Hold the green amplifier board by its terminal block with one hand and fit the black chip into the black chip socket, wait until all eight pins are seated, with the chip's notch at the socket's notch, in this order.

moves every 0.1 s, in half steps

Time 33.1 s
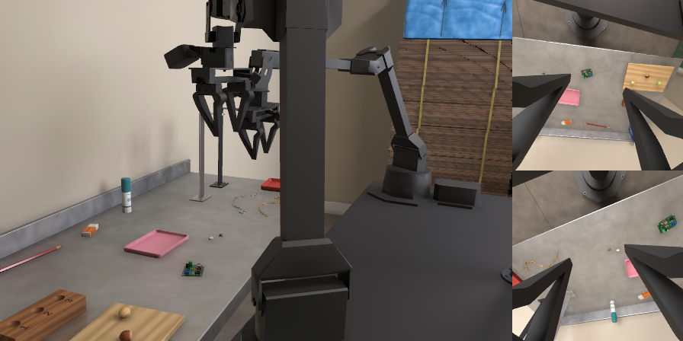C513 R504552516502600501459502409066 L487531458501600498458498409066

R498478498498500506460 L500486500504500502460
R494490500498508504460 L496496502502490502460
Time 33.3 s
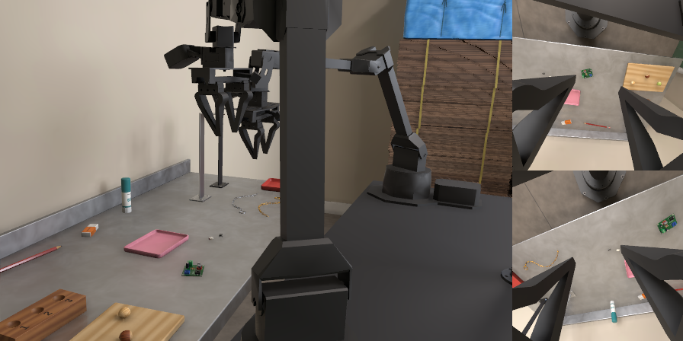C513 R504552516502600501459502409042 L487531458500600498458498409039

R488510504498522504460 L492512506500476502466
R480538510496546502488 L486534514496456502500
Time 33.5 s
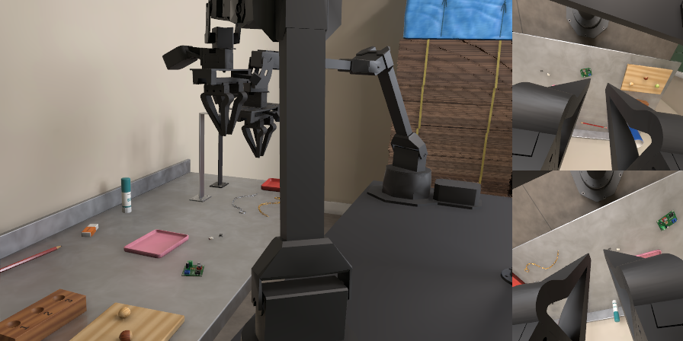C513 R503553515501600501454501411016 L487532458500600498465498406020

R470568518496568502500 L480554518494438504500
R462590526496588502500 L472566526492422506500
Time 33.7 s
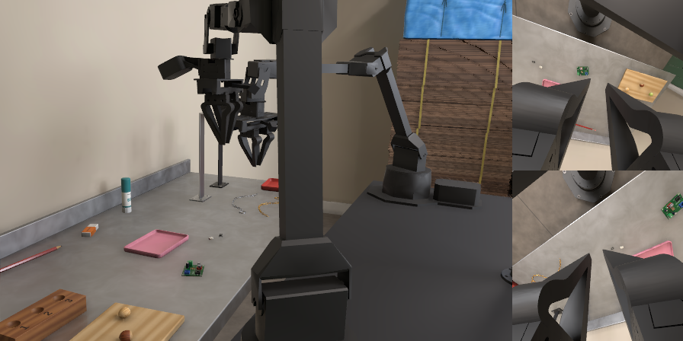C513 R501559516502600500437501423016 L485537460500600495483495402020

R454604527496600502500 L466568532492412508500
R452610527496606502500 L464570536494406510500
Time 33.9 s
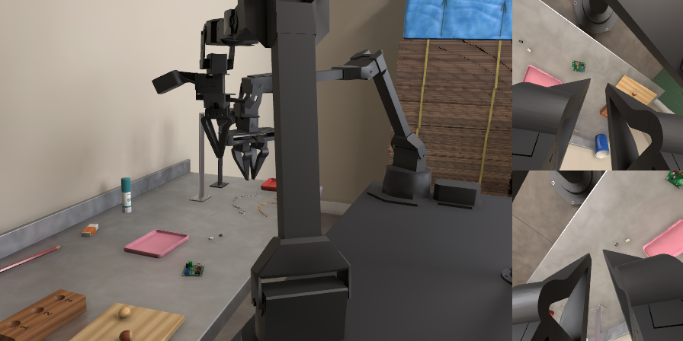C513 R498569518501600499417500444016 L483544462500600491509491401020

R452610527496606500500 L462566538496404512500
R452598525494600502500 L464564540498404514500
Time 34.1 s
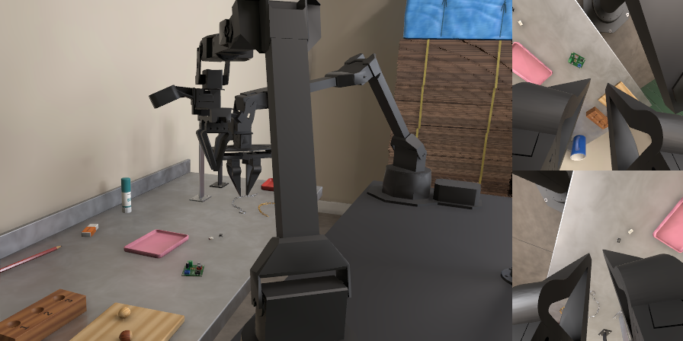C513 R494578520501600498404501472016 L481550465499599488537489408020

R448584521494590504500 L464564538498406514500
R448568515494570506500 L466566534496408516500
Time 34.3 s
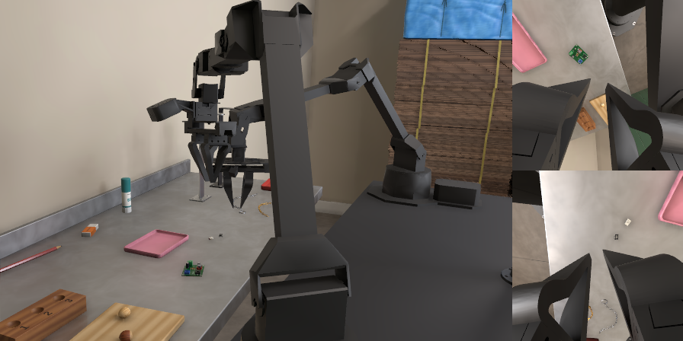C513 R491586522501600497400500497016 L479557467499599486560489421020

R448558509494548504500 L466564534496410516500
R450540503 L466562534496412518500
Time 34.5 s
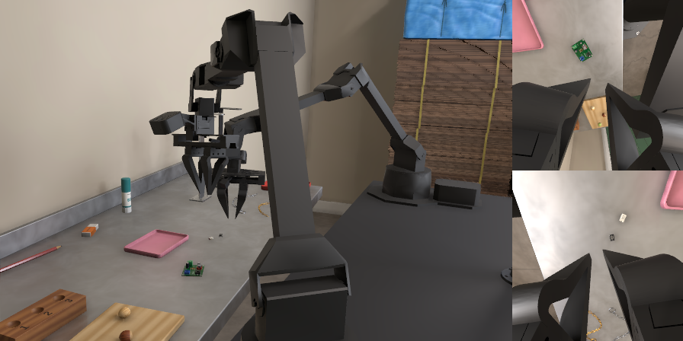C513 R488593523501600496400501509016 L476563469499598483579490440020

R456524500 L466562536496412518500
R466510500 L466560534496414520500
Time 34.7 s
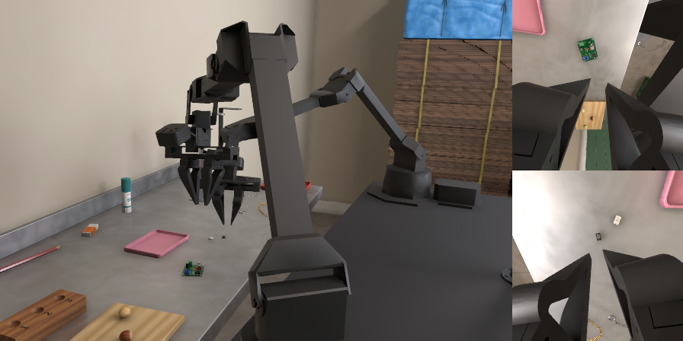C513 R486596523501600496401501511016 L474569472499598480592493462020

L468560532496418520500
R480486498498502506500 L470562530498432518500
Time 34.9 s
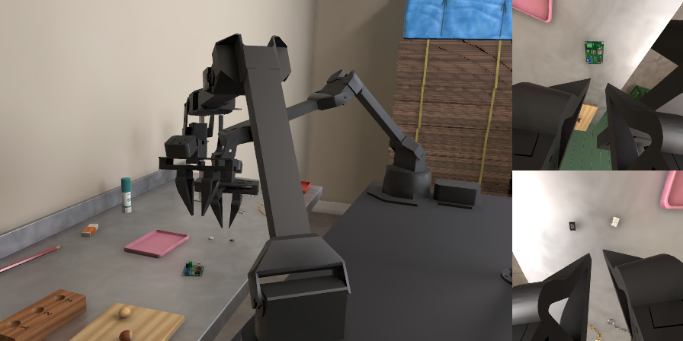C513 R485597523501600496401501511016 L473574473499597477598497479020

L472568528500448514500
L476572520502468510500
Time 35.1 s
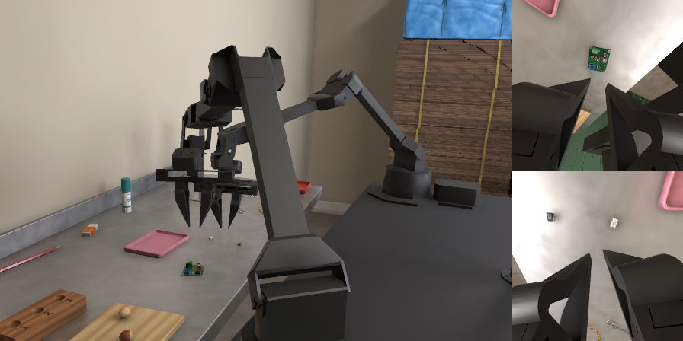C513 R485597523500600496401501511016 L471582475499597475600501498020

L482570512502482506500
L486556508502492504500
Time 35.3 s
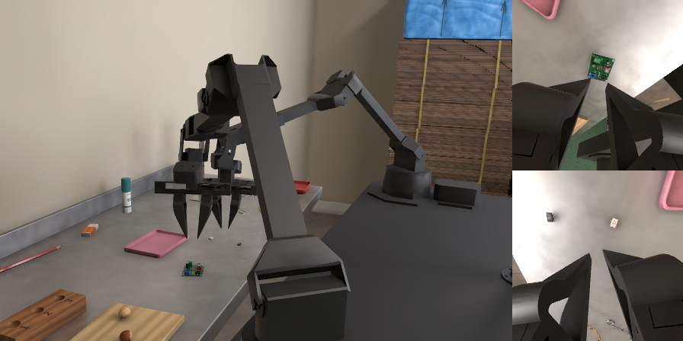C513 R485597523500600496401501511016 L470587476498597475600502501020

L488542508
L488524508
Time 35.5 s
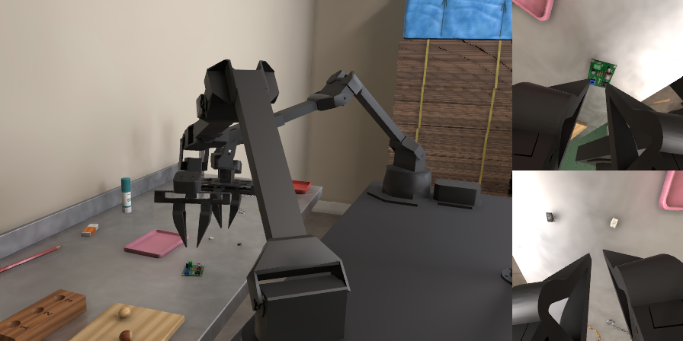C513 R485597523500600496401501511016 L470592476498597474600502502020

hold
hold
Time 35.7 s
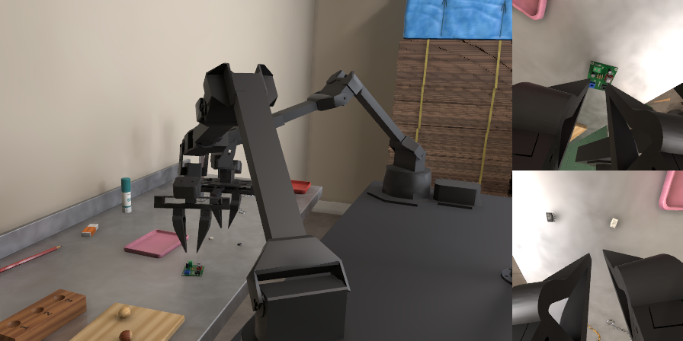C513 R485597523500600496401501511016 L470595476499596473600502502020

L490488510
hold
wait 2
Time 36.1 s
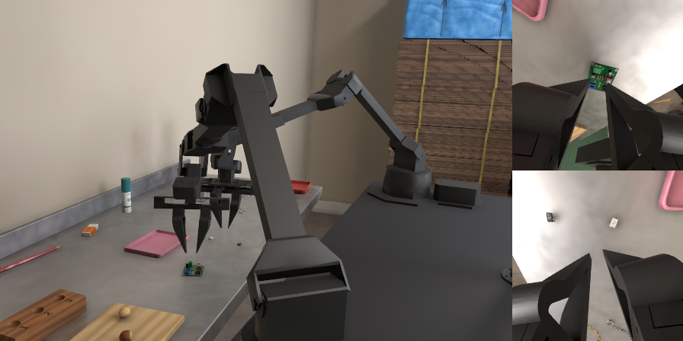C513 R485597523500600496401501511016 L470595476498596474600502502020

R500466486498510506500
R516456472496518506500
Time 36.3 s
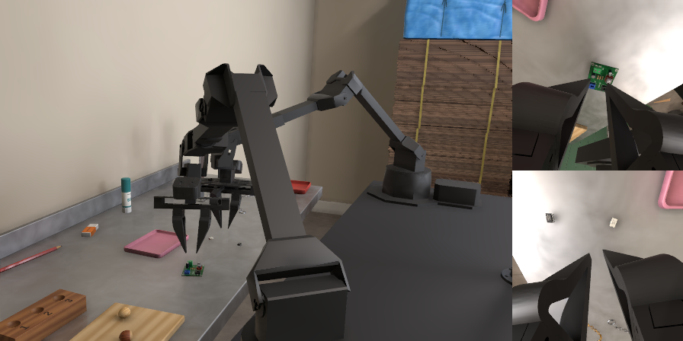C513 R485598523501600496401501515016 L470595476498596474600502502020

R535452454496528506500
R547446437496534506500
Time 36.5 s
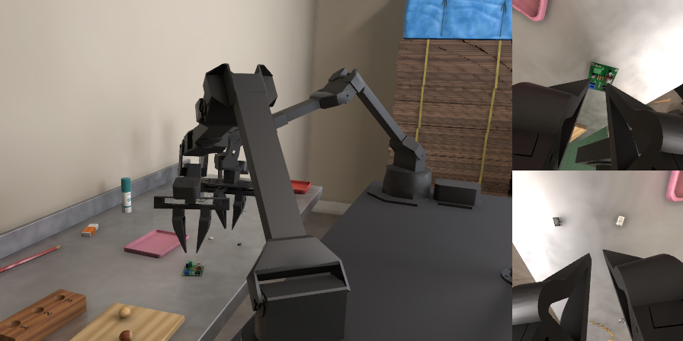C513 R488597521501600496403502524016 L470595476498596474600502502020

R549452431496536506500
R543462434496532506500
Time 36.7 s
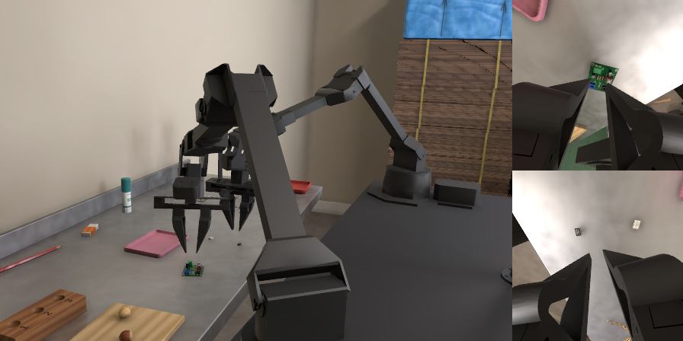C513 R493596515501600496406502534016 L470595476498596474600502502020

R523478448496522504500
R502492460498514504500
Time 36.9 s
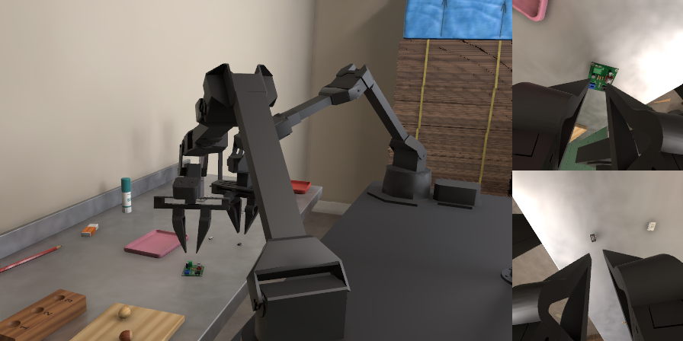C513 R496597512501600496408503539016 L470595476498596474600502502020

R492492474
hold
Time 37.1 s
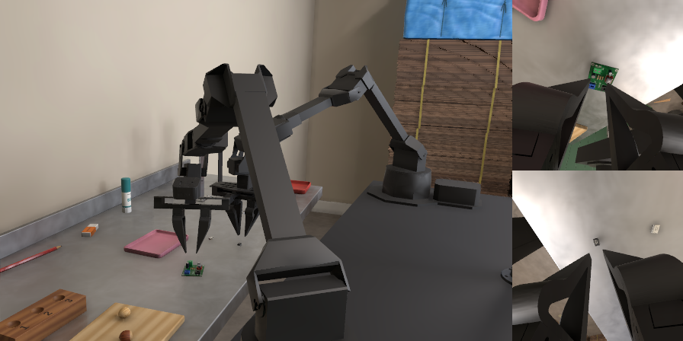C513 R496598510501600496409503541016 L470595476498596474600502502020

hold
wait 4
R488486486
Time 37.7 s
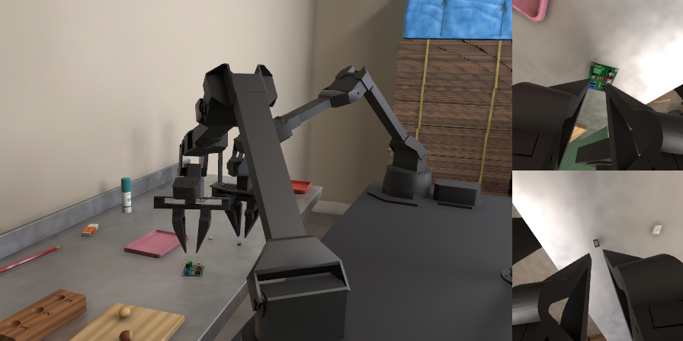C513 R496598510501600496409503542016 L470595476498596474600502502020

R486492482
R484498480496498506500
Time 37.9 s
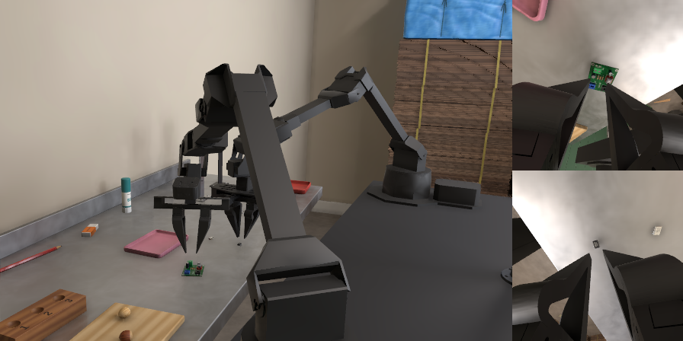C513 R495599510501600496409503542016 L470595476498596474600502502020

R484498480
R484496480
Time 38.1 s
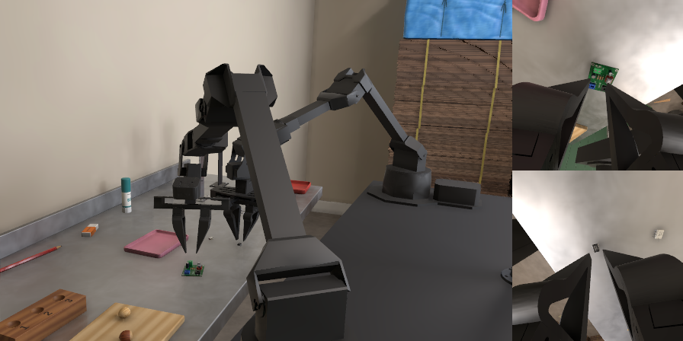C513 R495600510501600496409503542016 L470595476498596474600502502020

R486494480
hold
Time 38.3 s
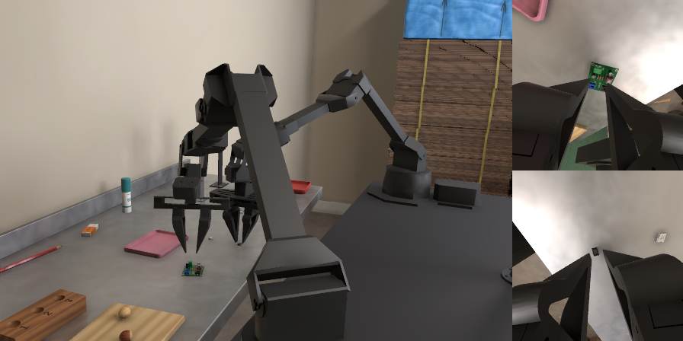C513 R494602509501600496409503542016 L470595476498596474600502502020

hold
hold
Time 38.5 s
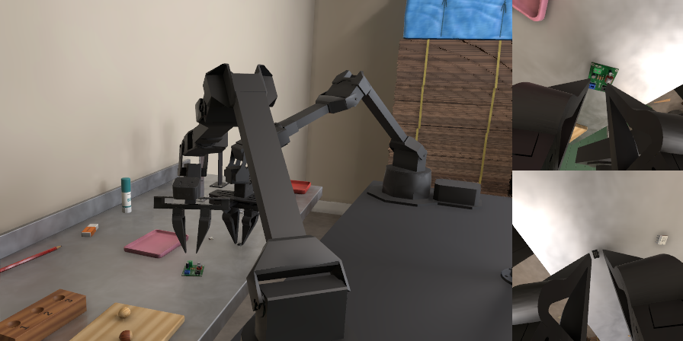C513 R494602509501600496409503541016 L470595476498596474600502502020

R490480486
hold
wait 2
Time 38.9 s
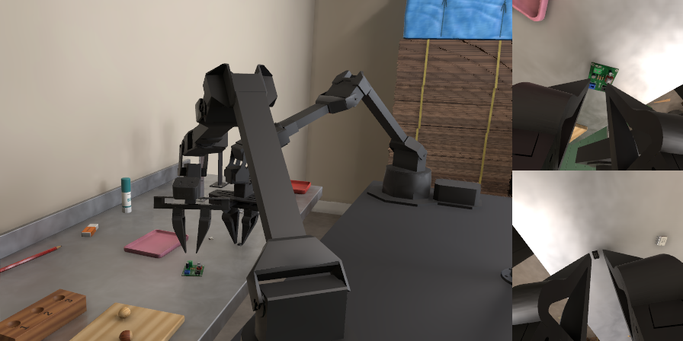C513 R494602509501600496409502541016 L470595476498596474600502502020

R490480488498498504491
hold
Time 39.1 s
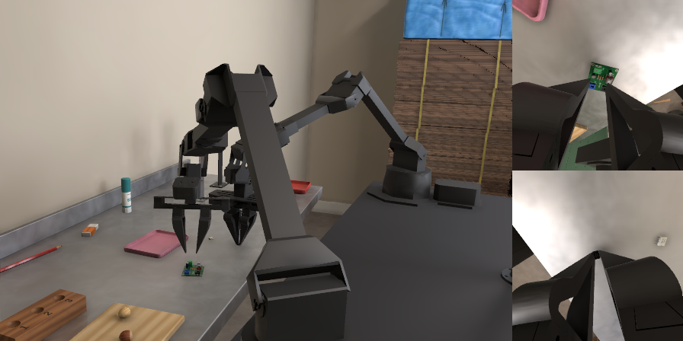C513 R494602509501600496409503541007 L470595476498596474600502502020

hold
hold
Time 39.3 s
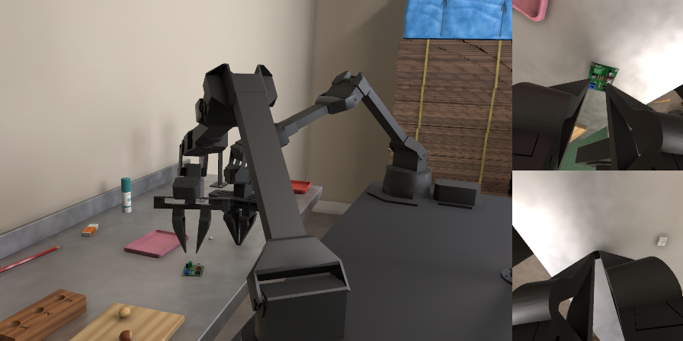C513 R494602509501600496409503541007 L470595476498596474600502502020

R492480488496498506497
hold
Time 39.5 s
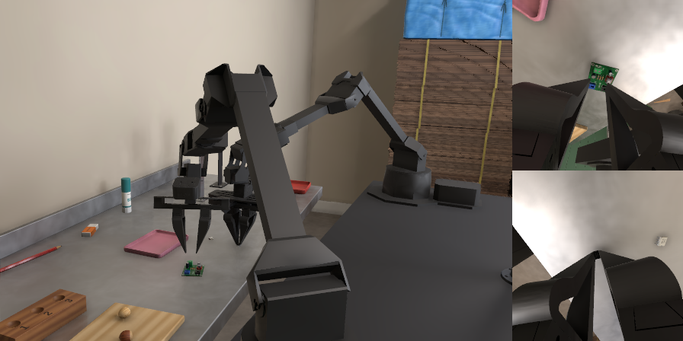C513 R494602509501600496409503541007 L470595476498596474600502502020

hold
R494480490498498504500
hold
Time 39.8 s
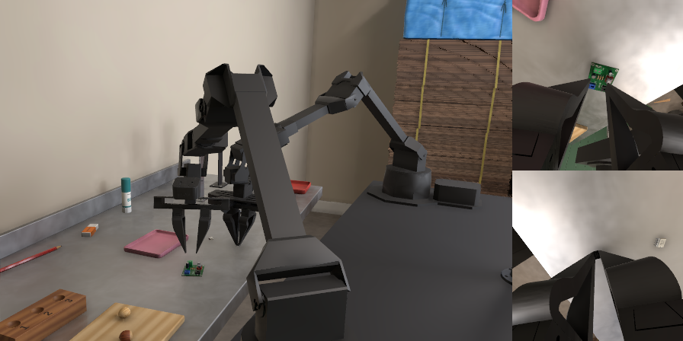C513 R494602508501600496409502541007 L470595476498596474600502502020

hold
hold
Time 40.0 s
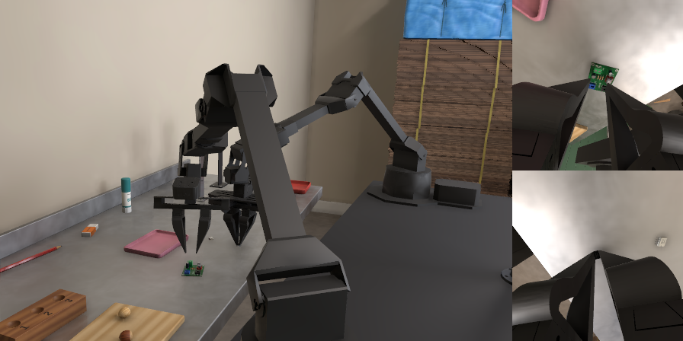C513 R494602509501600496409503541007 L470595476498596474600502502020

L492484508
hold
R490462488496498506500
R486430486494498510500
R492402492494490510500
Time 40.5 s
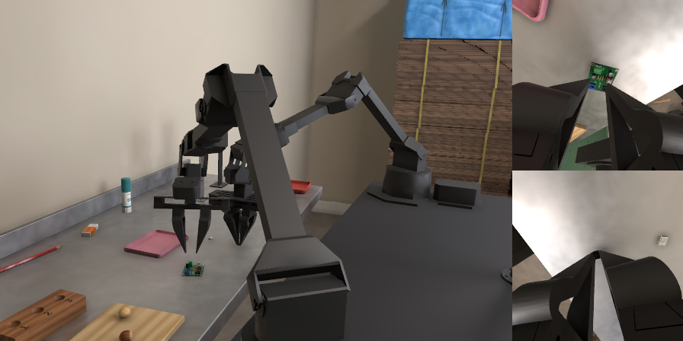C513 R494602509502600496409503541007 L470595476498596474600502502020

R504376506494476512500
R522364522496454512500
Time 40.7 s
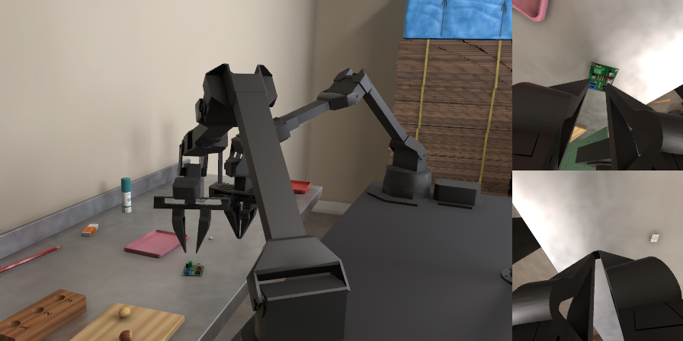C513 R494598509501600496408503539007 L470595476498596474600502502020

R544368538496430510500
R557372551498414510500
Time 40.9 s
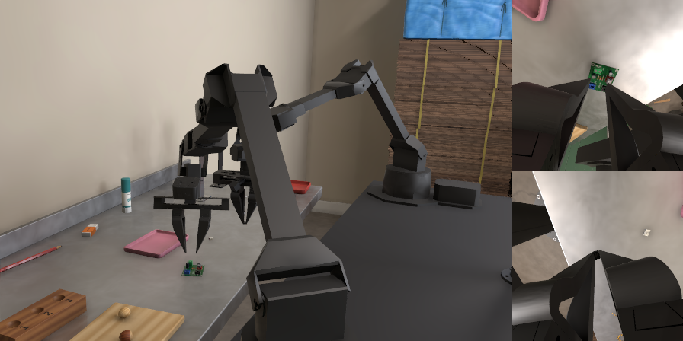C513 R498588511501600496402501519007 L470595476498596474600502502020

R563372561498404510500
R567374563496402510500
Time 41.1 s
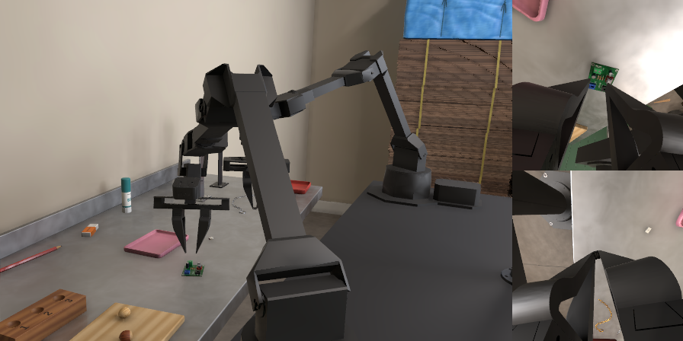C513 R502582514501600496400501499007 L470595476498596474600502502020

R571374563496400510500
R571376561496402510500
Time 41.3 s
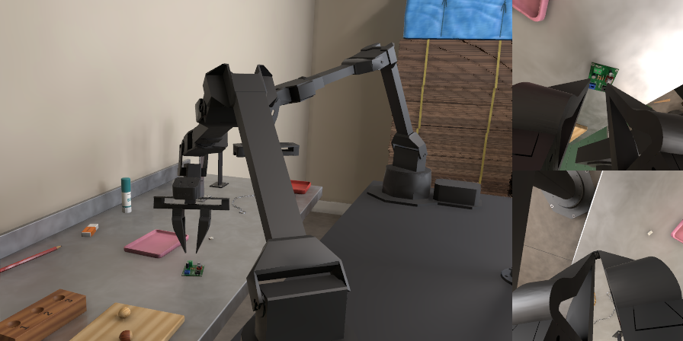C513 R509572520501600495407499462007 L470595476498596474600502502020

R573378559498402510500
R571384557498402510500
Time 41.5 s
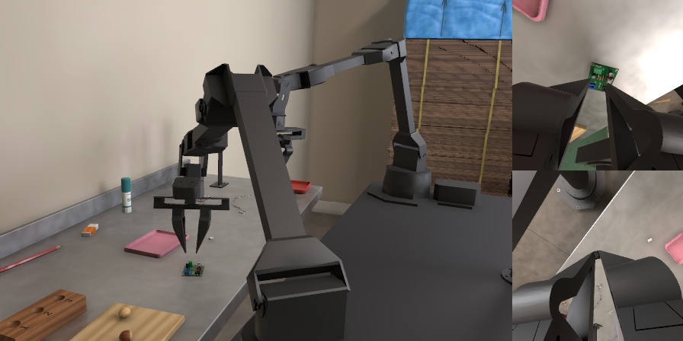C513 R514566524501600495418498443007 L470595476498596474600502502020

R569388555498406510500
R542414540498420508500
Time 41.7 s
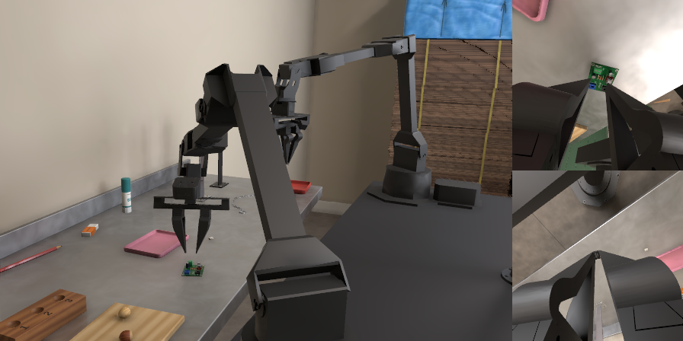C513 R521556529501600495443497418007 L470595476498596474600502502020

R496452514498442506500
R458488492498464506500
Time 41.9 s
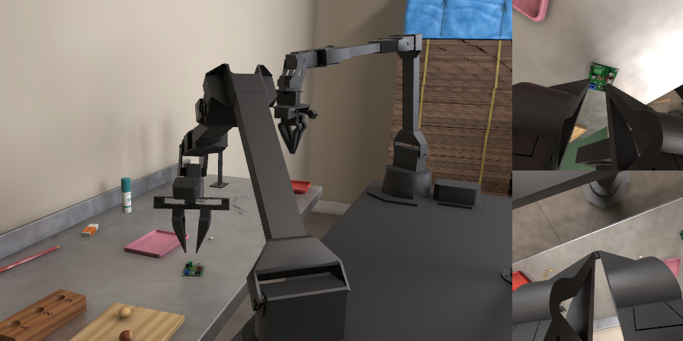C513 R524552531501600496461496408007 L469595476498596474600502502020

R436506475
R438512473
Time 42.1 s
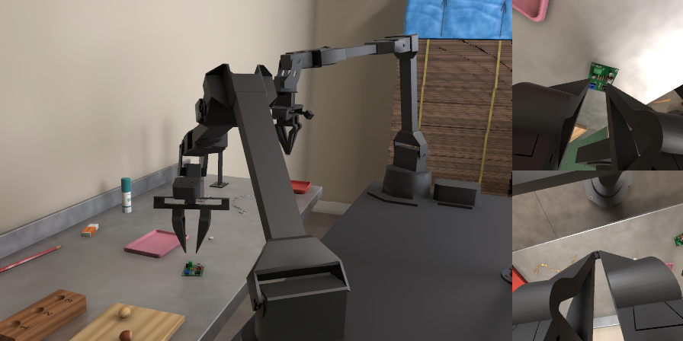C513 R521553530501600495466496406007 L469595476498596474600502502020

R448506477
R460498484
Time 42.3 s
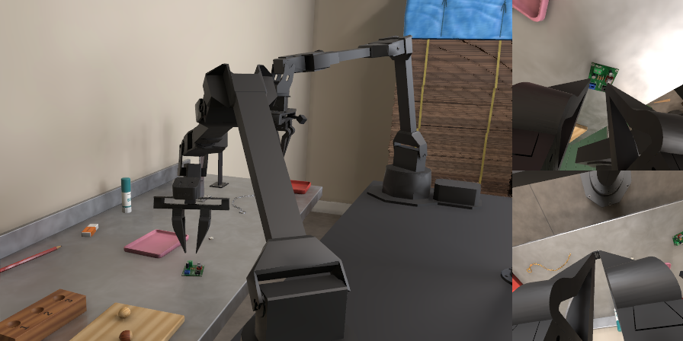C513 R517555528501600496468496405007 L469595476498596474600502502020

hold
hold
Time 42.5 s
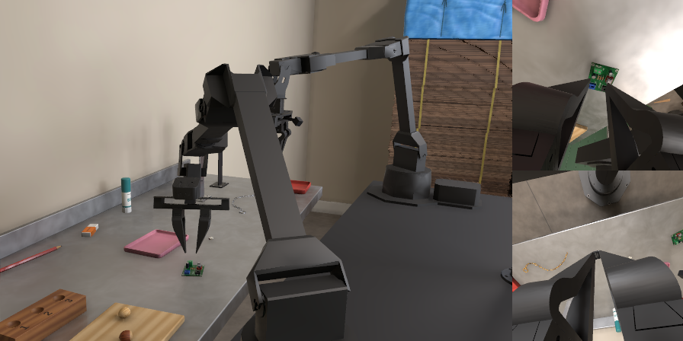C513 R514556526501600495468496405007 L469595476498596474600502502020

hold
R490484498
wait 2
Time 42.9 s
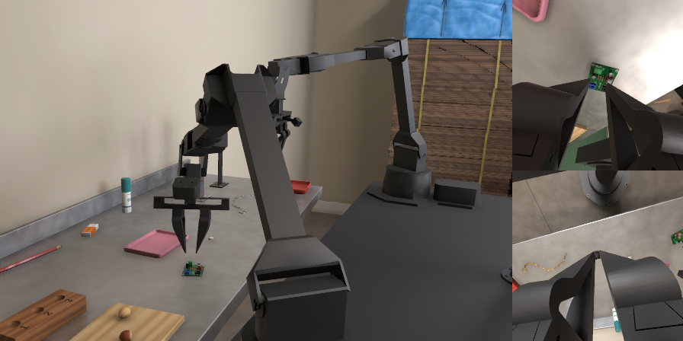C513 R514557526501600495468496405007 L469595476498596474600502502020

hold
L492494510506498502500
L490502512
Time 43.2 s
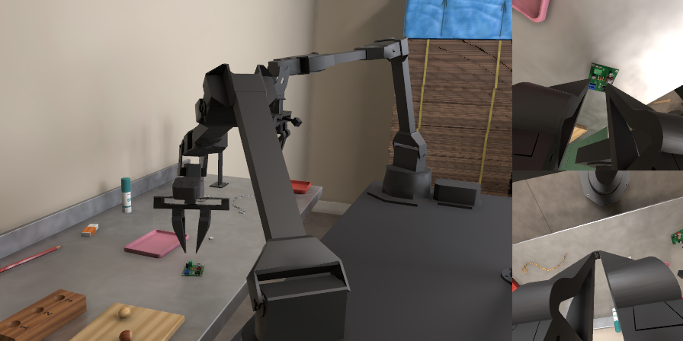C513 R514557526501600495468496405007 L469595476498596474600502502020

L490512514506498502500
L488516514506498502500
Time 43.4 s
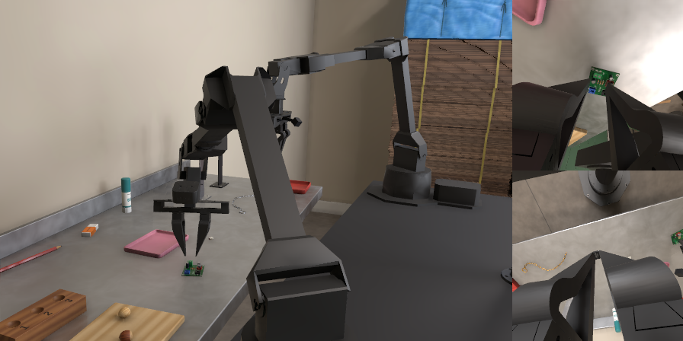C513 R514557526501600495468496405007 L469598476498597474600502502020

L488508518
L486500522
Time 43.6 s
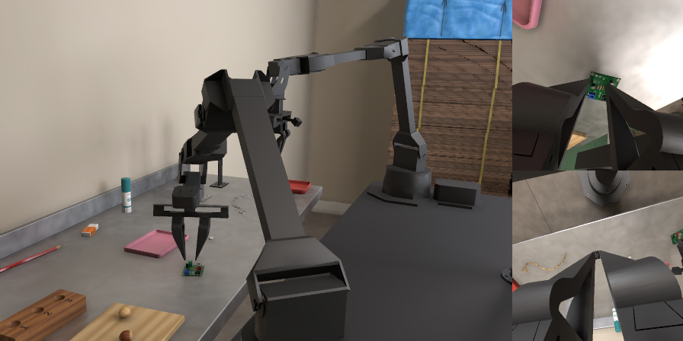C513 R514557526501600495468496405007 L469600477498597474600502502020

hold
L490486516
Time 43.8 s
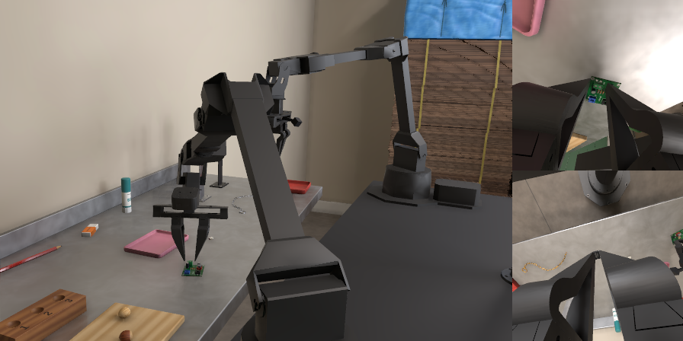C513 R514557526501600495468496405007 L469600478498597475600502502020

hold
hold
L492484510
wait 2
L492488506502498502500
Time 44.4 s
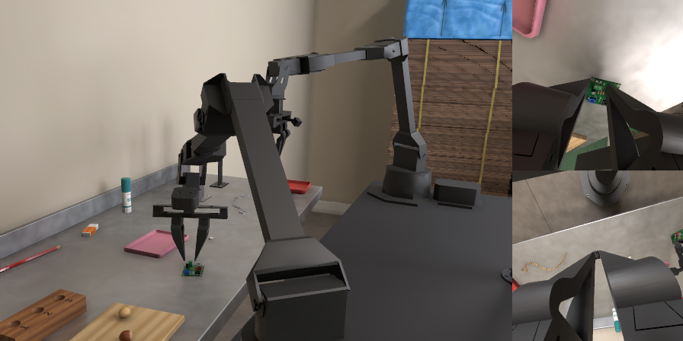C513 R514557526501600495468496405007 L469600478498597475600502502020

L494490502
hold
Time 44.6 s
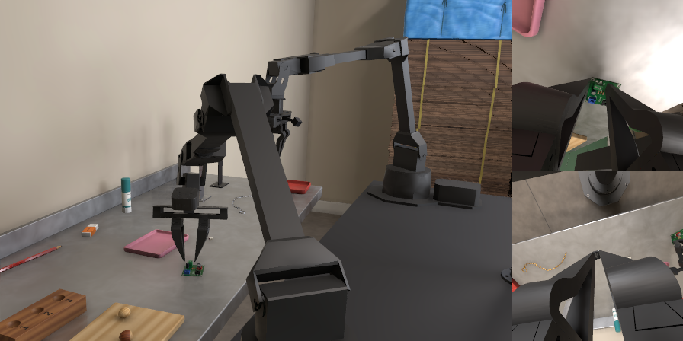C513 R514557526501600495468496405007 L469601478498597474600502502020

L494490504502498502500
hold
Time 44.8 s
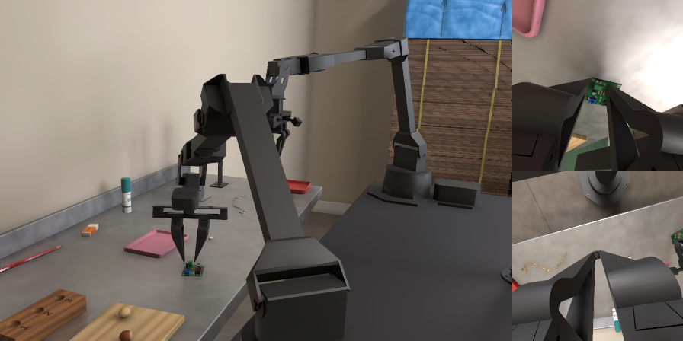C513 R514557526501600495468496405007 L468601478498597474600503502020

hold
hold
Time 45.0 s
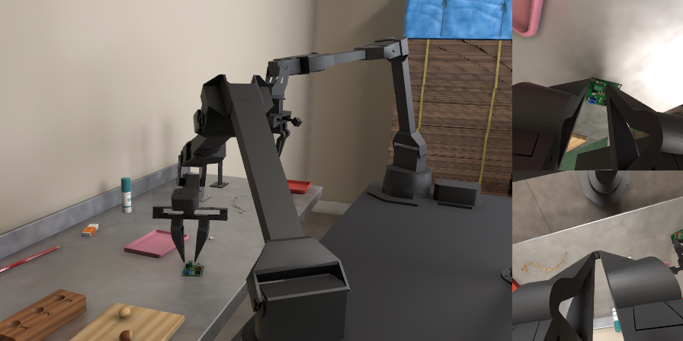C513 R514557526501600495468496405007 L468601478498597474600503502020

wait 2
L494486506504498500487
hold
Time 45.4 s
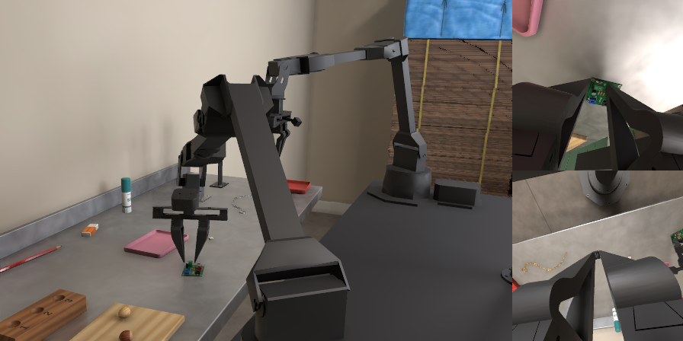C513 R514557526501600495468496405007 L468601478498597474600503502020

hold
hold
hold
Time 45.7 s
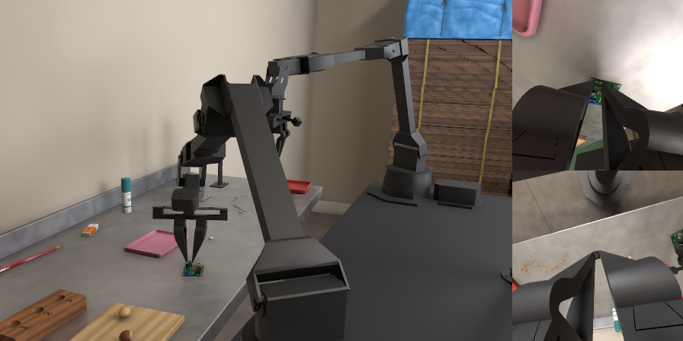C513 R513557526501600495468496405007 L469601478499597474600502502009

L494486506502498502497
hold
L494486506504498502497
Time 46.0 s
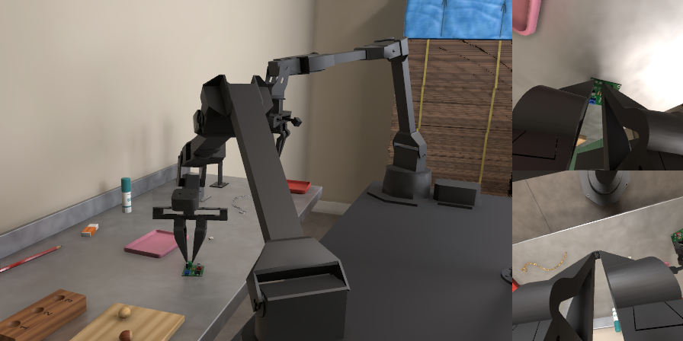C513 R513557526501600495468496405007 L469601478499596474600502502009

L494486508504498502497
L494486508504498502497
L494486508504498502497
L494486508504498502497
L494486508504498502497
L498482514504504502497
L506478524506516502497
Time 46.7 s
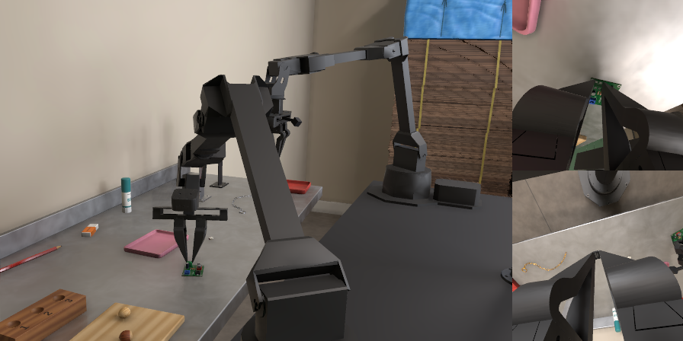C513 R513557526501600495468496405007 L469601477499596473600502503009

L516474534506530502497
L532472544506546502497
